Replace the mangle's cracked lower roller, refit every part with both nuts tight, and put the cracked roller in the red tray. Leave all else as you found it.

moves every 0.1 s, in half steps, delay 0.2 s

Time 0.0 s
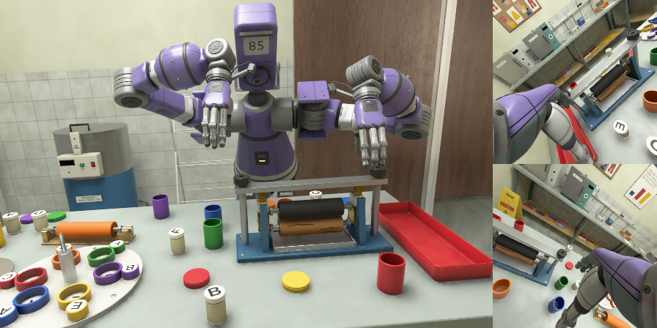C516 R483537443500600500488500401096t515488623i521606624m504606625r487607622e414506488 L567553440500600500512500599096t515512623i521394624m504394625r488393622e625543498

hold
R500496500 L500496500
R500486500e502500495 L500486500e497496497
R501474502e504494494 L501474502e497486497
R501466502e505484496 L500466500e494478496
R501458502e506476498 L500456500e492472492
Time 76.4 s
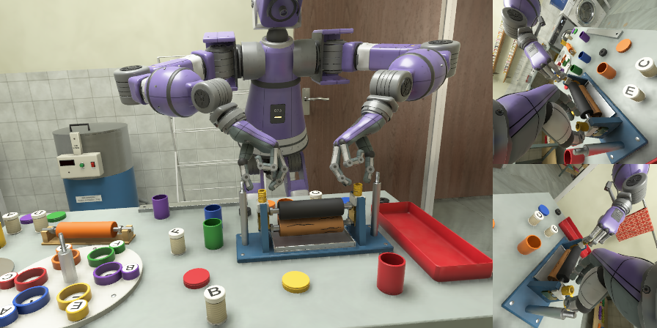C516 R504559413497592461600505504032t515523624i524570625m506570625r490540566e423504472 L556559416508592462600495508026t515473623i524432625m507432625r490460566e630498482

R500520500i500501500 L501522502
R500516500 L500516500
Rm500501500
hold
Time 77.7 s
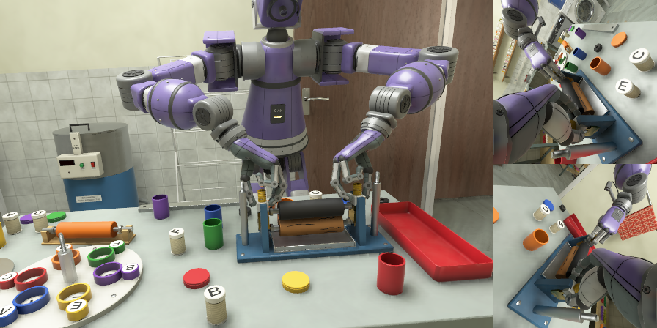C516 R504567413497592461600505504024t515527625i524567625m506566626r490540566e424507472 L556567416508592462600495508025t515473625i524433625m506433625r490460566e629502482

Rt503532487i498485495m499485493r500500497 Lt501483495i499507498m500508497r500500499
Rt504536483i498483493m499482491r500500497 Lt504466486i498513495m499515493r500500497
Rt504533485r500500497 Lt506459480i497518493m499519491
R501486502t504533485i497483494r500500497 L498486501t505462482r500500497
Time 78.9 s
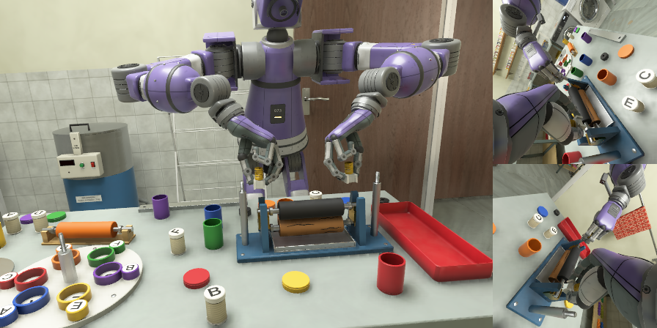C516 R502555417495592461600505500018t515531624i523564625m506564625r490541558e420502475 L552557424511592462599495516018t515469624i523435625m506436625r490460559e631496484

R477524543502528499500m499487495r500501499 L466516554501462502500r500499499
R483528536500528500500 L470518547499462503500t502476491
R486532532500528500500t502524491 L472520547498462501500i499512496m499512495r500498499
R487534530500530500500 L471520545500460500500
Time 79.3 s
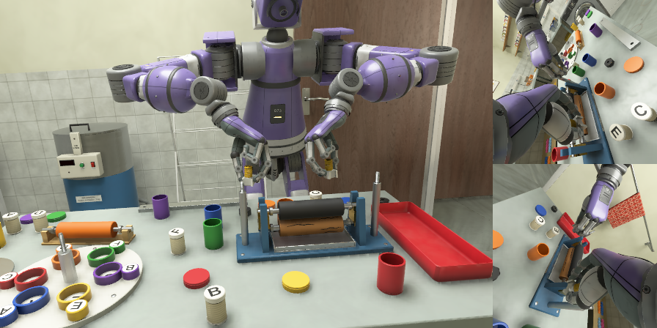C516 R496558426489592462598505481018t515530624i524564625m506564625r490543556e414503483 L544559438520592466591495541018t515469624i523435625m506436625r490458556e628503482

R487536525499530498500 L472522542501460502500
R489540524499530498500t503526490i498487496m500487494 L473524544501462502500t502474490i498513496m500513494e440546471
R490542522500528500500m500486494e501522508 L473528544500462500500e434546474
R491548519500528500500e506526504 L473532544499462498500e426554479
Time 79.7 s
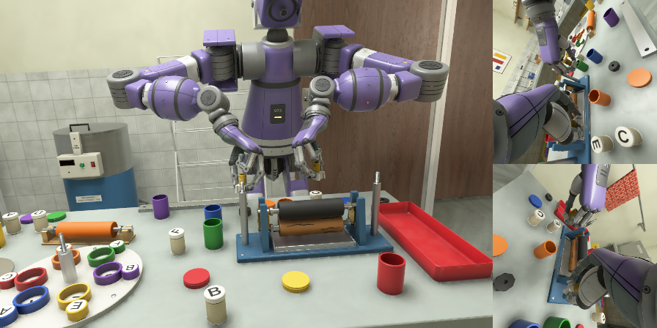C516 R493565433481592465592504461018t515530624i524564625m506564626r490543556e412508487 L539564448528592473575496566018t515469624i524436625m506436625r490456555e619513476

R493558518500528500500e509536505 L474536546499462498500e423562487
R492564517500526500500e510542504 L473546549500462500500e422568496
R494562511500518500500e512538503 L470558552500462500500e421572510
R498554505500510500500e512530503 L474566546500470500500e434566519
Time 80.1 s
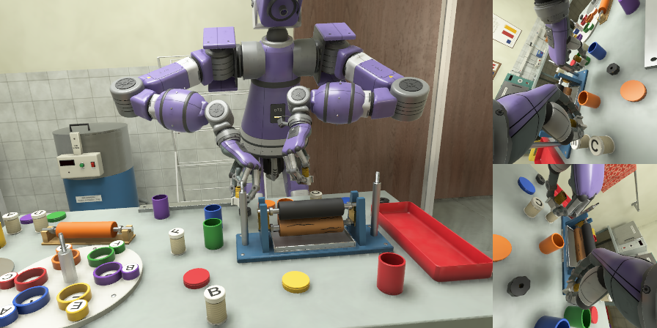C516 R491576437475592470582504442018t515530624i524564625m507564625r490543556e413514488 L533570458535592482554496584018t515469624i524436625m507436625r490456555e604524472

R499544503500506500500e510522502 L480570535499480498500e456552523
R500534500t503525491i498488496m499487494 L489562520499490498500e478534520
R500524500 L497546508500496500500e493518514
R500516500 L501530502
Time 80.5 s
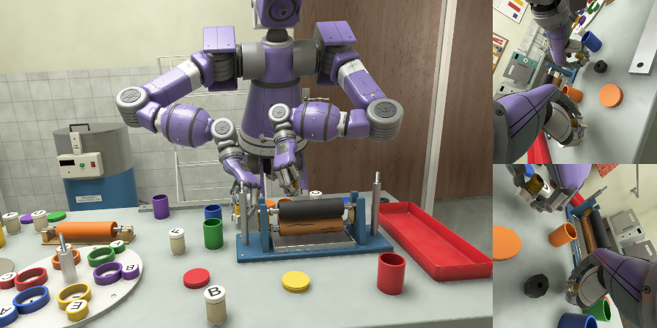C516 R490587439472592473575504434018t515531624i524564625m507564625r490543556e415520489 L528584467538592490534496594018t515469624i524436625m507436625r490456555e591538475

R501510502 L502520499
R500506500 L500510500
hold
hold
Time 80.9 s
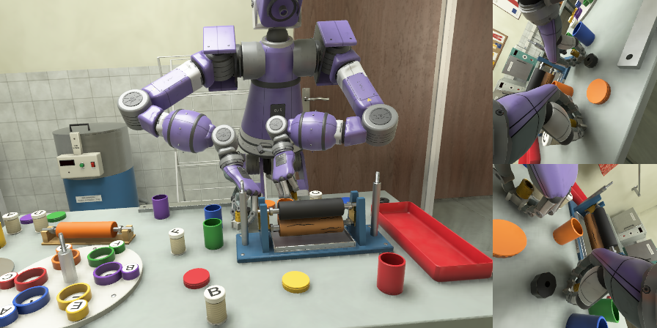C516 R490591439472592473575504434018t516530624i524564625m507564625r490543556e416522489 L528591468538592490532496595018t515469624i524436625m507436625r490456555e590541477

R500504500500500500500 L500502500
hold
L500502500500500500500
Lt503475490
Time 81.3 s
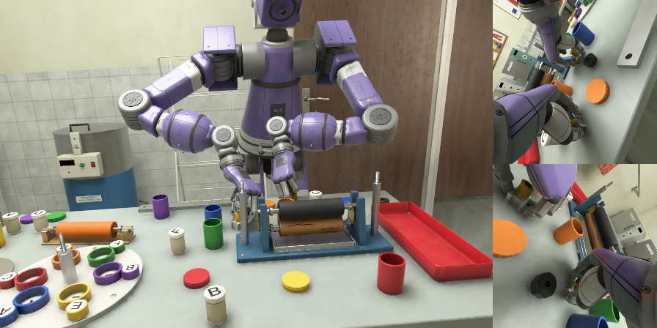C516 R490591439472592472575503434018t516530624i524564625m507564625r490543556e416522489 L528591468538592490532497595018t515469624i524436625m507436625r490456555e590541477

Rt501513496i499494498m499493497 Lt502487496i499506498m499507497
Rt500499500i500499500m500499500 Lt500499500i500500501m500501500
Ri500501500m500501500 Lt500501500i500499500m500499500
Rt500499500i500502500m500502500 Lt500501500i500498500m500498500
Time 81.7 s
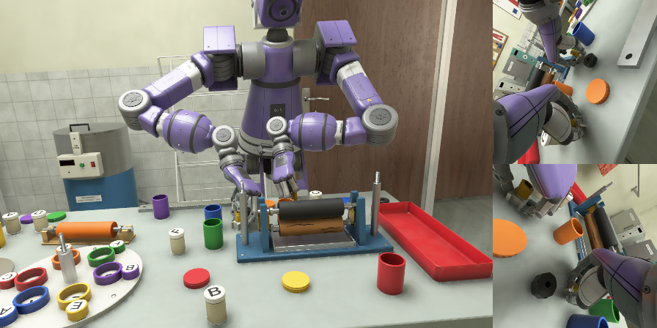C516 R490591439472592472575503434019t515530624i524564625m507564625r490543556e416522489 L528591468538592490532497595019t515469624i524436625m507436625r490456555e590541477

Rt500499500i500503500m500503500 Lt500501500i500497500m500497500
Rt500498500i500504501m500503500 Lt500501500i500496500m500497500
Rt500492500i500511501m500508500r500499504 Lt500503499i500494500m500497500
Rt500487500i500519501m500512500r500497506 Li501493500
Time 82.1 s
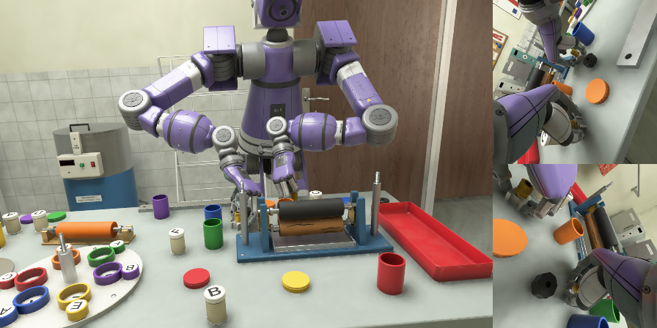C516 R490591439472592472575503434024t515527624i524564625m507566626r490543556e416522489 L528591468538592490532497595024t515473625i524435625m507433625r490456555e590541477

Rt500487500i500524500m499513500r500497507 Lt500502500
Ri501522499r500499505 Li501495501
Ri501516499r500500504
Rt500499500i501509499
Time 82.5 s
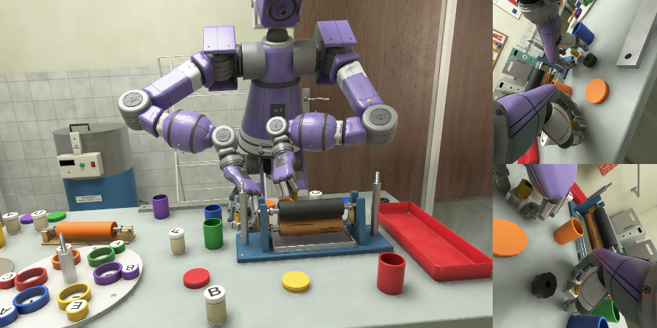C516 R490591439472592472575503434052t515514625i523582625m507579626r490540562e416522489 L528591468538592490532497595030t515475624i524430624m507431625r490456555e590541477

Ri501504500r500500502
Ri501500500
R500494500i501497501 L499494498
R500480500i501495501 L499480498
R499462498i500493501 L500462500t500501500i500501500r500501502
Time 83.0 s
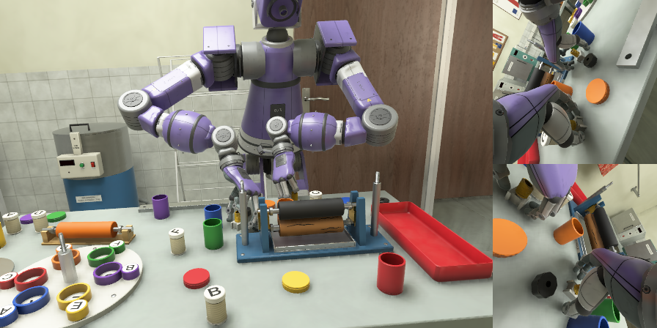C516 R490591439472592472575503434060t515512625i523592624m506582626r490540566e416522489 L528591468538592490532497595030t515475624i524429625m507431625r490456555e590541477

R500446500i500492501 L500448500i499504500r500501505e494478481
R503432497502504499500i500494500 L507442495500502500500r500501506e501464471
R511416491503510497500 L520440485500504500500r500501505e519456474
R523416483506518493500 L539444470499512498500r500501505
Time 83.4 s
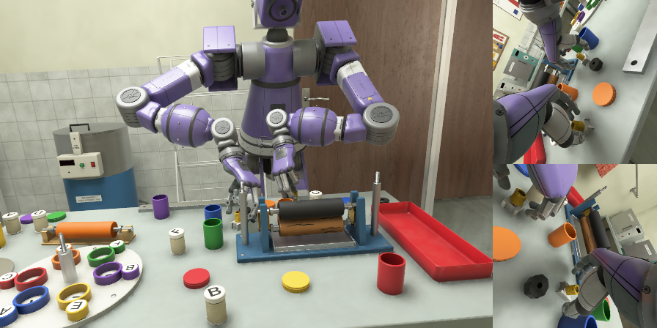C516 R490584439472592472575503434056t515512625i524585626m506582626r490540566e415519489 L528584468538592490532497595031t515476624i524428625m507431625r490457557e590539475

R535426476509526490500 L557446456499526498500r500502504
R544446470510530487500 L566454452499534498500
R545460468510532487500 L565462453499538498500r500501502
R545472468508532488500e550504450 L558470458499538498500
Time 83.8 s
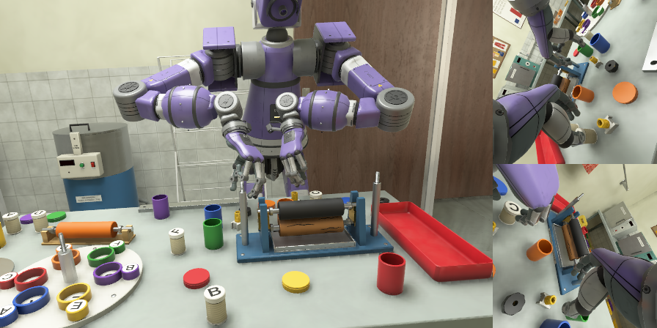C516 R494568436474594480567502426054t515512625i524581625m506582626r490540566e417515483 L535572462537592486542497591030t515476624i524431626m507431625r490459564e600527471

R543480469507532486500 L553476462500538500500
R543486469506532484500 L552478463500540500500
R543490469504530485500 L550480464497540499500
R547494467503530486500 L550482464497540499500
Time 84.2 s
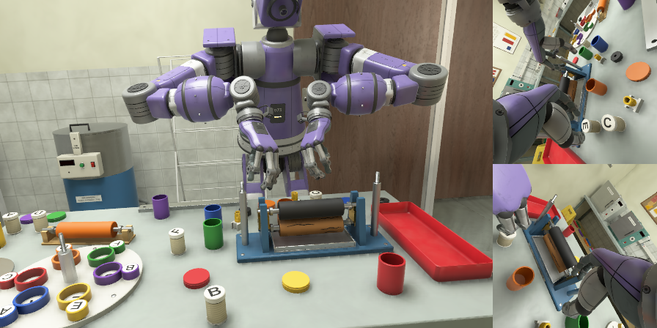C516 R504561430480598492547502412054t515512625i524581625m506582626r490540566e428516472 L548565452533591475566497575030t515476624i524431626m507431625r490460566e623512480

R550496465503532486500 L550484464500538500500
R554502464502532484500 L550482464500538500500e543450555
R560506457502530484500 L552482463498540501500
R561512459501524487500 L555484461498540501500
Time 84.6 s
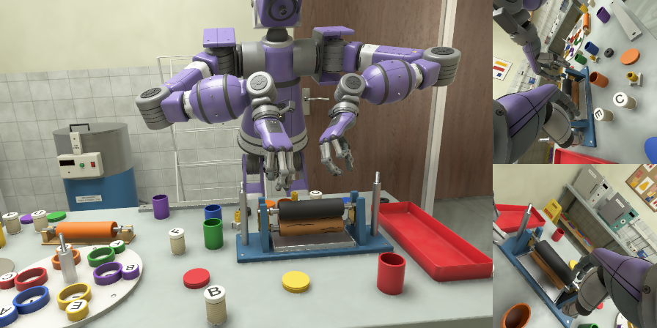C516 R514559423490599498526501403054t515512625i524581625m506582626r490540566e439520466 L558561445525591466584497554030t515476624i524431626m507431625r490460566e638501493

R556516463499518492500e561508480 L561482454498540501500
R539522475498510496500 L566482450498538501500
R522530484 L570482444498534501500
R507538495 L563486449498526501500
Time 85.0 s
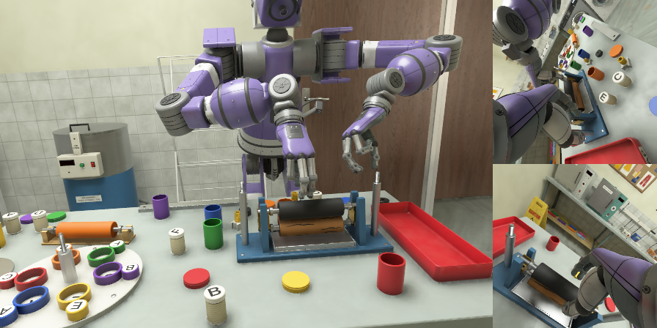C516 R527562415499600501508501400054t515512625i524581625m506582626r490540566e453523461 L570557436514590460596497527030t515476624i524431626m507431625r490460566e643492503

R502538499 L548488460498518501500
R500532500 L533496475
R500524500 L522502484
R498514501 L511504491
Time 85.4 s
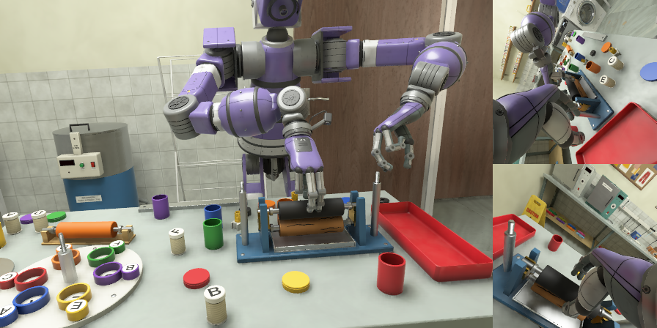C516 R530569413500600500506500400054t515512625i524581625m506582626r490540566e457526462 L583554425505590456600499508030t515476624i524431626m507431625r490460566e644491504

R500506500
hold
R500500500
hold
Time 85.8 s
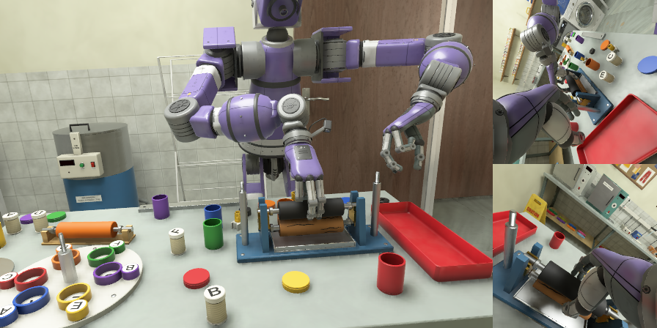C516 R530572413500600500506500400054t515512625i524581625m506582626r490540566e457528463 L586554422505590456600499508030t515476624i524431626m507431625r490460566e644492504

Rt500505500i500494500m500494500
Rt500510500i500489500m500488500 L500500500500502500500
Rt500511500i500488500m500487500
Rt500511500i499488500m500488500
Rt500501500i499500500m500499499
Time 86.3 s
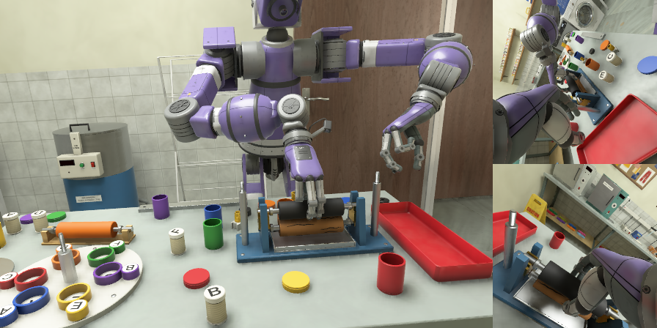C516 R530572413500600500506500400049t515514625i524578625m506579626r490540566e457528463 L586554423505590456600498507030t515476624i524431626m507431625r490460566e644492504

Rt502517496i499493498m500492496r500500499
Rt504535488i498485495m499484493r500500497
Rt505545479i497478492m499478490
R500490500t505543480r500500497
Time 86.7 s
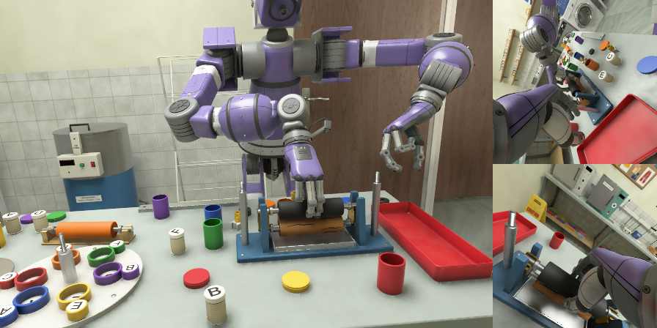C516 R530572412500600500506500400036t515520625i524571626m506571626r490540566e457528463 L586554422504590456600498507030t515476624i524431626m507431625r490460566e644492504

R500476500t505544480i498475492m499475490r500500497
R500458500
R500442500t505544480i498475492r500500497
R494426501500498500500e491464484
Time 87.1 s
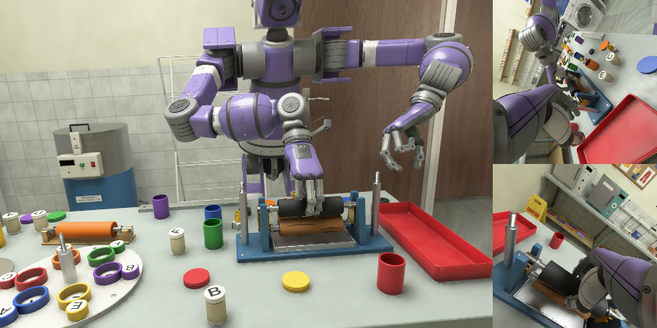C516 R530571413500600500506500400032t515523624i523571625m506570625r490540562e457527462 L586554422504590456600498507030t515476624i524431626m507431625r490460566e644492504

R485410504500494500500t505541482i497478493m500478491r500501497e480454484
R465408509500490500500t504539484i497480494m500480492e460456493
R442418516500484500500t504537485r500501498e436460508
R418444522500476500500t503536486i498481494m500481492r500501498e408470529
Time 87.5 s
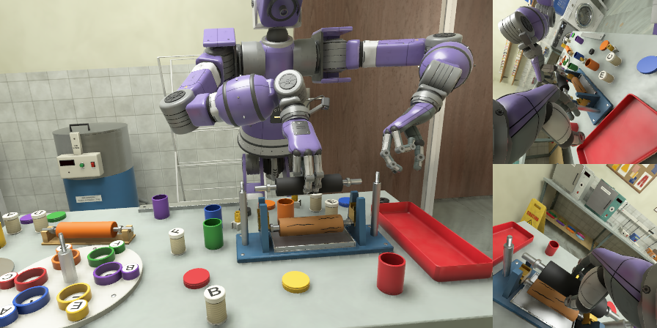C516 R528556413500600500508500400032t515523624i524570625m505570625r490541559e455521460 L586554422504590456600499507030t515476624i524431626m507431625r490460566e644492504

R404468524500470500500t503536487m500481493e392478548
R394490526503466501500t503535487i498482495m500482493r500501499e385484567
R396504527502462499500e389482580
R401516527500460500500e400480586
